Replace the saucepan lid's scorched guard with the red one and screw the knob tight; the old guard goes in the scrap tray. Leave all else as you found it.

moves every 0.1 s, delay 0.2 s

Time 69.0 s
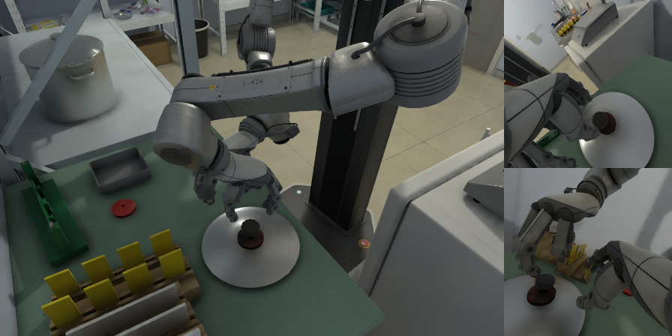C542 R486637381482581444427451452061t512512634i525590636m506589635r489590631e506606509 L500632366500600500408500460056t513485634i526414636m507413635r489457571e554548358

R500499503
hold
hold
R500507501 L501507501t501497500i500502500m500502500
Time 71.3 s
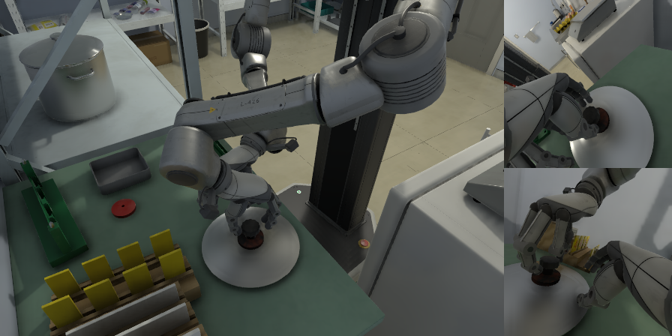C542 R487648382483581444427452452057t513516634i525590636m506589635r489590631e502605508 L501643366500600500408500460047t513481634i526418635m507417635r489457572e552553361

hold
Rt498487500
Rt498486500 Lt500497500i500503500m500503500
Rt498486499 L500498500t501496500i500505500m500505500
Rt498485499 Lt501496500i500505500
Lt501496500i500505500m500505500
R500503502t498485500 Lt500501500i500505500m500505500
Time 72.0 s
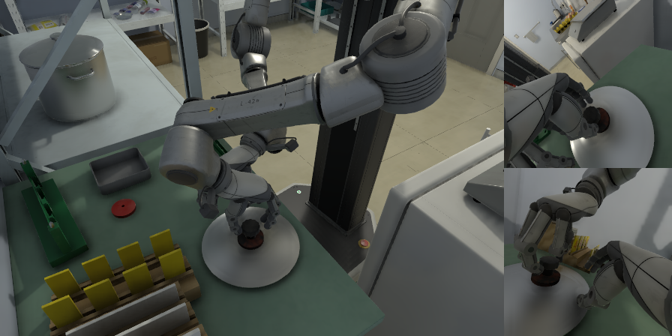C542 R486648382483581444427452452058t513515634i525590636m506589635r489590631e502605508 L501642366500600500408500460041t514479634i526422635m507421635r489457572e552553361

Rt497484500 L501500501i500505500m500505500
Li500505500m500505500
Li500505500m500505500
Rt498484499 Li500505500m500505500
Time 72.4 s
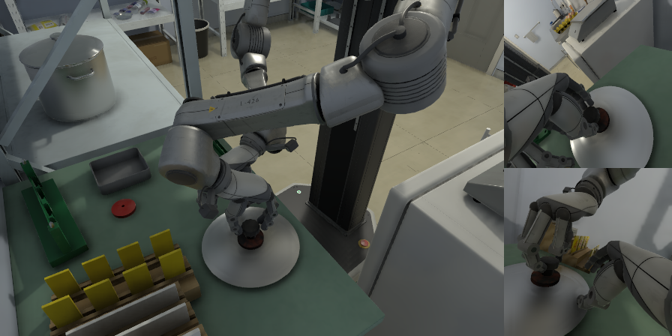C542 R486648382483581444427452452060t513514634i525590636m506589635r489590631e502605508 L501643366500600500408500460035t514479634i526429635m507428635r489457572e552553361

L500500501499499500500i500505500m501500500
Rt497483498 L500500501499497500500t501492499i499503499m500503499r500500499
L499500501500494500500t502477495i498510496m499510495r500500497
L500500500500491500500t504464489i497516493m499517492
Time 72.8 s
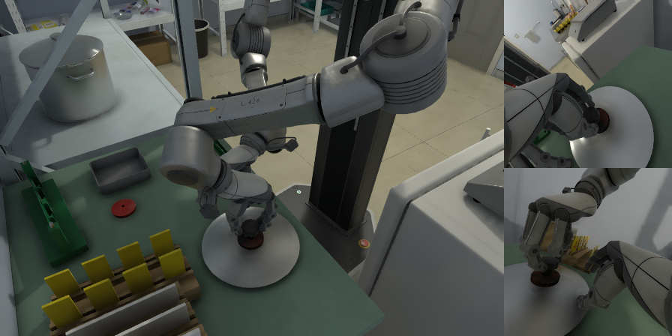C542 R486648382483581444427452452060t512513634i525590636m506589635r489590631e502605508 L501643366500600499409500459032t514480634i526432636m507430635r489457572e552553361

Rt498485499 L500500501500489500500t504462487i497519493m499518492r500500497
Rt498487499 L500500501500486501500t504462487i497520493m499519492r500500497
Rt498488499 L500500501500483501500t503462487r500500497
Rt498489499 L500500501500480500500t503463487r500500497
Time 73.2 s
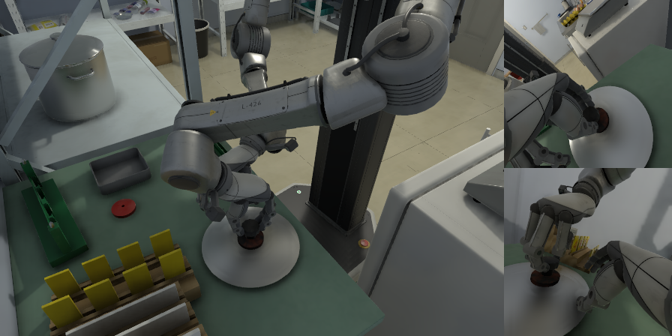C542 R486648382483581444427452452062t512512633i525590636m506589635r489590631e502605508 L501643366500600500415500447028t514476633i525432635m506431635r489457568e554554360

Rt498489499 L500501501500478500500t503462486r500499497
Rt498490499 L500501501500475500500t503462486r500499497
Rt499491499 L500501501500472500500t503462486i497520492r500499497
Rt499492499 L501501501500467501500t503463487e521502493
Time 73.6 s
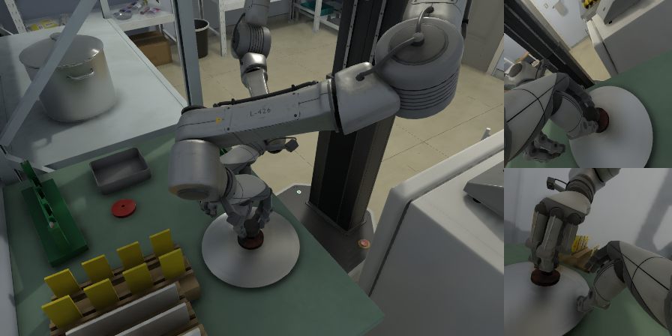C542 R486648382483581444427452452061t512512632i525590636m506589635r489590631e502605508 L501643366500600499439500421028t514476634i525432635m506431635r489456563e559555359

L501501500500462501500t503463487r500499498
L501501500500456501500t502462486
L501501500500449501500t502463486r500498499
L501501500500447501500t502462486e549502492
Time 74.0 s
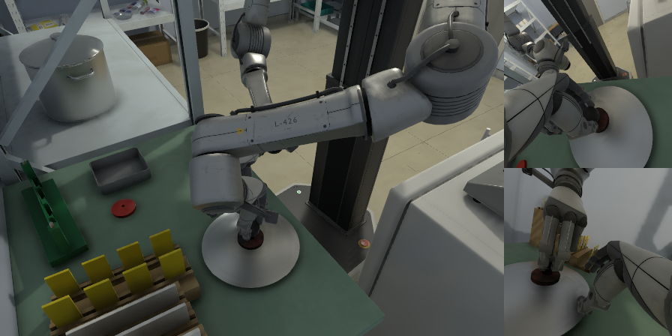C542 R486648382483581444427452452062t512512631i525590636m506589635r489590631e502605508 L501643367500600499480499402028t514476634i525432635m506431635r489455561e571556356

L501501500500448501500t502463486
Rt499493500 L501501500500452501500t502463486
Rt499494500 L501501500500458501500t502463487
L501501501500463501500t501463487
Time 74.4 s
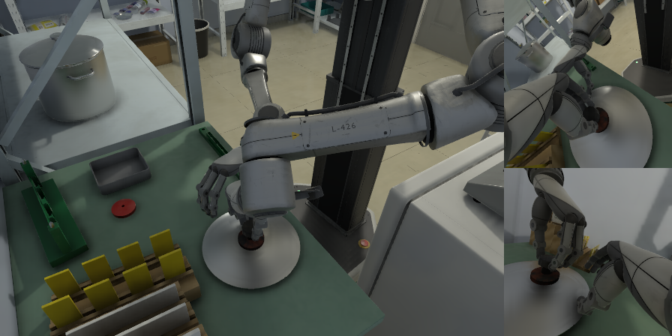C542 R486648382483581444427451452062t512511631i525590636m506589635r489590631e502605508 L500643366500600499552499415028t514476634i525432635m506431635r489453560e591556353

L501501501500465501500t501463486
Rt499496501 L501501502500464501500t501463486
L501501502500462501500t501463487
L500501503500461501500t501463487
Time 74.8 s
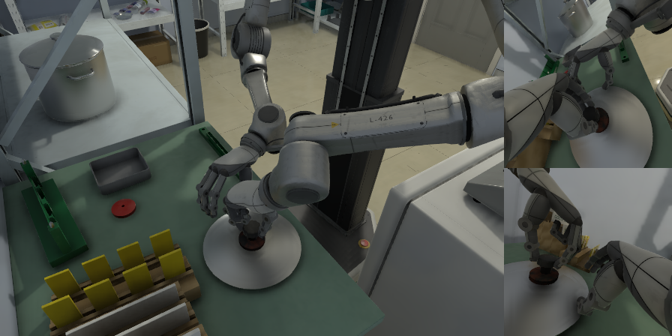C542 R486648382483581444427452452063t512511631i525590636m506589635r489590631e502605508 L500643366501600500589499455028t514476634i525432635m506431635r489453560e603560355

Rt499497500 L500501503499461501500t501463487
Rt500498500 L500501503499460500500t501462487
L500501502499456500500t500462487
Rt500499501 L500501502499451500500t500462487
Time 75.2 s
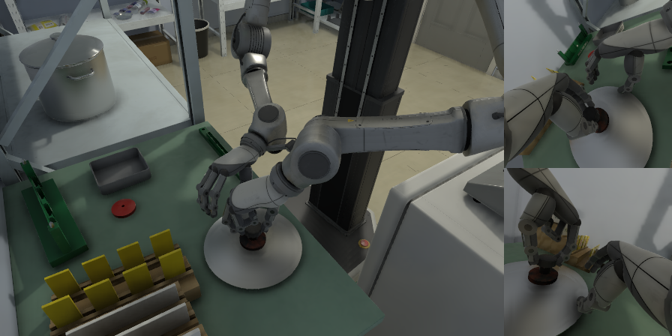C542 R486648382483581444427452452062t512511632i525590636m506589635r489590631e502605508 L500643366500600500600500509028t514476634i525433635m505431635r489453560e612579371

L500501502499447500500t500462487
Rt500499501 L500501502499445500500t500462486
L500501502499444500500t500462486
Rt500499501 L500501503499456500500t500463486
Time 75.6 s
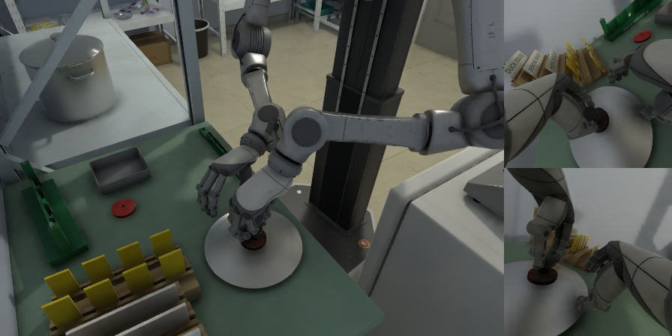C542 R486648383483581444427452452060t513513632i525590636m506589635r489590631e501605508 L500643365500600501569500573028t514476634i525433635m505431635r489453560e603599395

L499501504499478499500t499463487
Lt499463486
Lt499463486
Rt499497501 L500501503500500500500t499463486
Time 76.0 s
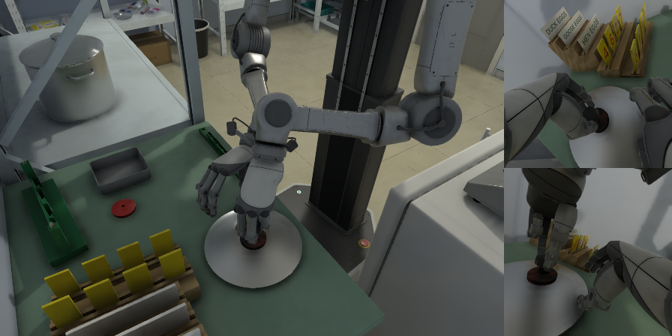C542 R486648383483581444427452452058t513515633i525590636m506589635r489590631e502605508 L500643365500600500525500597028t514476634i525432635m505431635r489453560e593605407

Rt499496501 L500500503500501500500t499480495i499510497m501510496
Rt499495501 L500499503500503500500t500501500i500501500m500501500
L500498503500509500500i499500500m499500500
Rt499494500 L501498503500517500500t500501500i499500500m499500500
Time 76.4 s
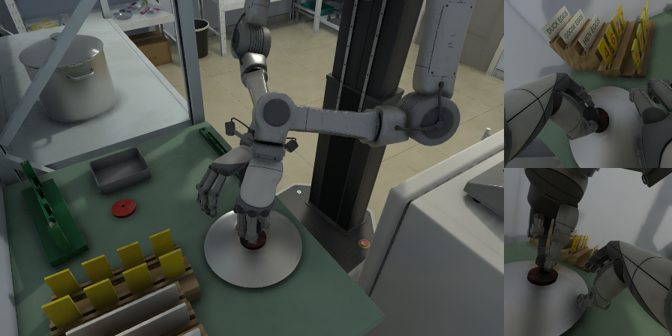C542 R486648383483581444427452452058t513516634i525590636m506589635r489590631e501605508 L500642365500600500526500597029t514476634i526432636m506430635r489453560e593605406

Rt499494500 L501496503500528500500i500500499m500500499e526487473
Rt499493500 L501491502500541500500t500501500i500500499e535476457
L500488501500551500500t499504499i500496499m500496499e537464445
Rt499492500 L500488501501556500500t499505500i500489500m501491500r500502505e532452437
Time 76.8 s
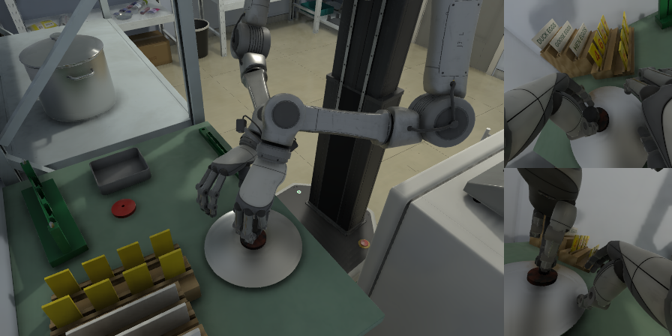C542 R486648383483581444427452452058t513515634i525590636m506589635r489590631e502605508 L500642366500600499555500584033t514477634i525429636m505428636r489453560e604600396

L500490502501558500500t499504500i500489500m501490500e521440432
Rt499491500 L499494502501559501500t500501501r500501506e505431432
L500497501502557501500t500499501i500498500m501498500r500501506e488428437
L500497499502554500500r500501505
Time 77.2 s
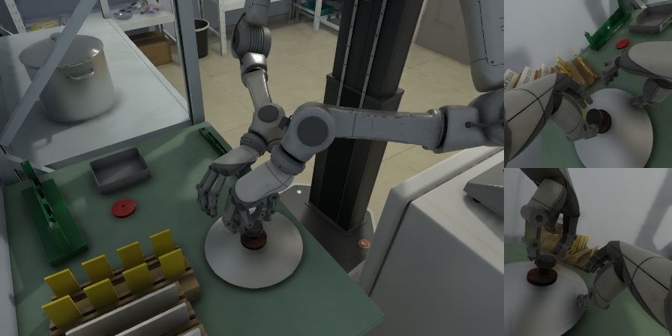C542 R486648382483581444427451452059t513515634i525590636m506589635r489590631e502605508 L500638367501600498600499506048t513482634i525418635m506418635r489455566e612576369

Rt498491500 L501497499501551500500t500499500r500501503e463445461
L500497499501550500500
Rt498490500 L500496502502551500500
L499495503502555499500r500500501
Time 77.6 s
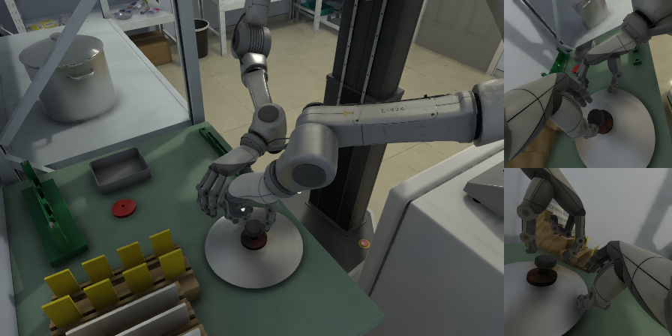C542 R486648382483581444427452452059t513514634i525590636m506589635r489590631e502605508 L501638366500600498582499443047t513481634i525418635m507418635r489456571e599554352

L499497504501558499500
Rt498490500 L499498503500559499500
L500498503500559499500
Rt498489500 L501498502500559498500
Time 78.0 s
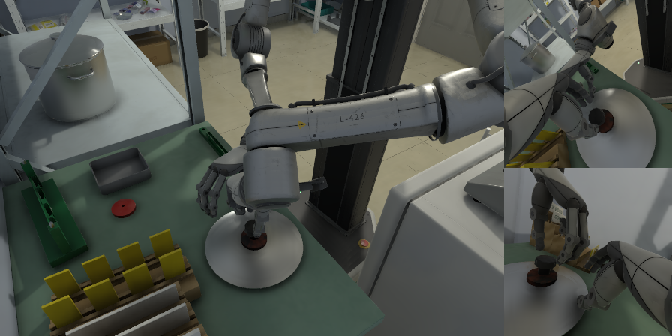C542 R486648382483581444427452452060t513514634i525590636m506589635r489590631e502605508 L501638366499600499505499400047t513481634i525418635m507418635r489456571e578554353

L501499502500559498500e449495513
L500502501499554499500
L500506500499547499500
L500509501499536499500
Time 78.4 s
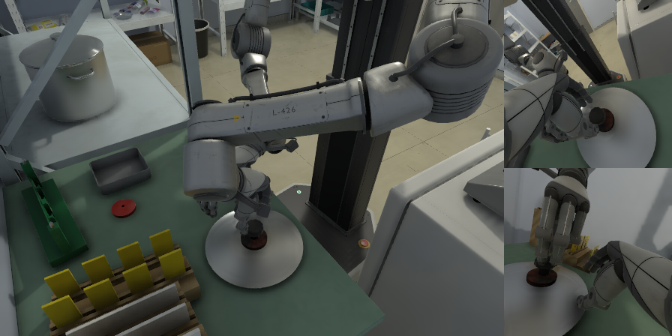C542 R486648382483581444427452452060t512513634i525590636m506589635r489590631e502605508 L501638367499600500430499428047t513481634i525418635m507418635r489456572e559553357

L500509501499524499500
L500506501499513499500
hold
hold
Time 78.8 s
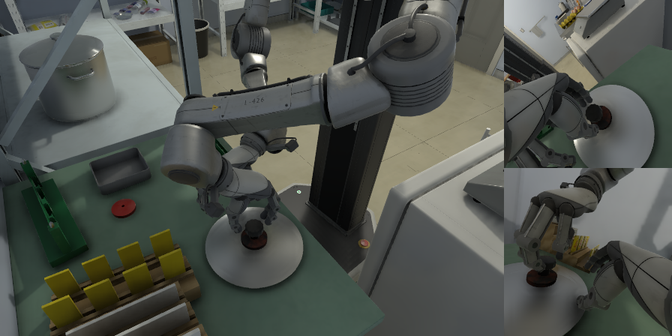C542 R486648382483581444427452452061t512513634i525590636m506589635r489590631e502605508 L501642367499600500409500459047t513481634i525418635m507418635r489456572e553554361

hold
L503499501t500497500i500503500m500503500
L505500500t501495500i500505500m500505500
L505500500m500505500
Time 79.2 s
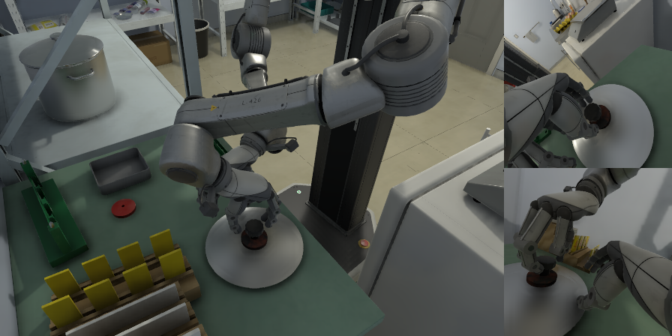C542 R486648382483581444427452452061t512513634i525590636m506589635r489590631e502605508 L501642367500600500408500460046t514480634i525418635m507419635r489456572e553554361

Lt501496500i500504500m500505500
L500499501t500501500i500504500m500505500
Li500504500m500505500
Li500504500m500505500
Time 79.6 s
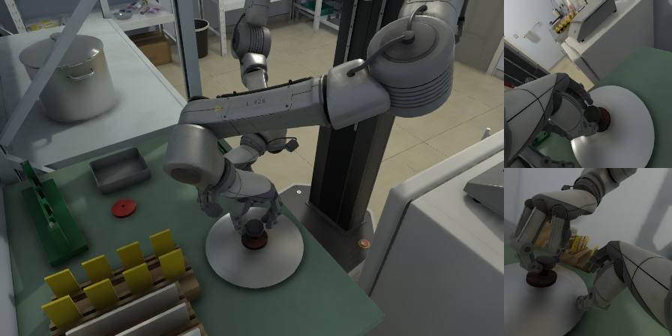C542 R487648382483581444427452452061t512513634i525590636m506589635r489590631e502605508 L502642366500600500408500460036t514477634i525424635m507426635r489456572e554554360

L500500501500499500500i500504500m500505500
L500500501500497500500i500504500m500505500
L500499501500493500500t500499500i501500500m500501500
Rt498489500 L499500501500484500500t501490498i500503499m500503498r500500499
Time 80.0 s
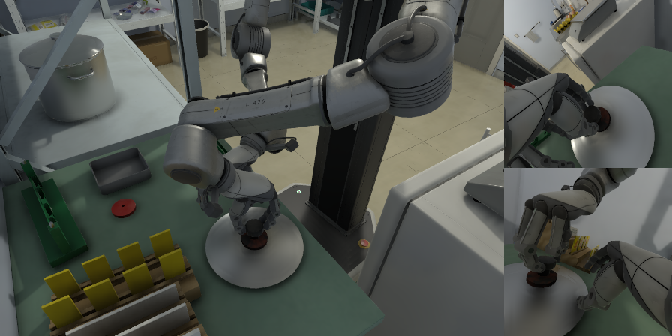C542 R487648382483581444427452452061t512513634i525590636m506589635r489590631e502605508 L502642366500600500410500457033t514479634i526429635m507431636r489456572e554554360

L499500501500475500500t502481496i499507498m500508496r500500497e506501498
L500500501500462500500t502474493i498512496m499513494
L500500501500451500500t502475494r500500497
L500500501500444501500t502475493i498513496m499513495r500500497e536504490
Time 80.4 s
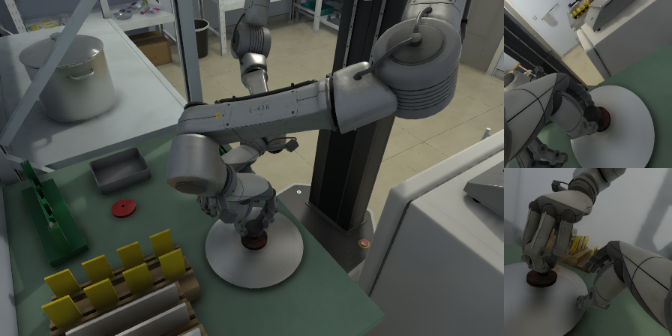C542 R486648382483581444427452452061t512512634i525590636m506589635r489590631e502605508 L502643366500600500437500423029t514475634i526430635m506431635r489456569e558555359

L500500500500441501500t502475493r500500497
L500500500500440501500t502475493r500500497
L499500500500440501500t502475493r500499497
L499500500500444501500t501475493r500499497e552501495
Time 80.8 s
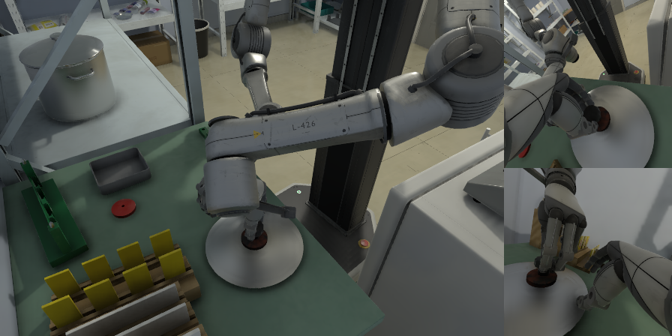C542 R487648382483581444427452452061t512513634i525590636m506589635r489590631e502605508 L501643366501600499506499400028t514475634i526430635m506431635r489456565e577556355

L500500500500449501500t501475493r500499497
Rt498489499 L500500500500455502500t501475493
L500500500500459502500t501475493r500499498
L500500501500459501500t501475493
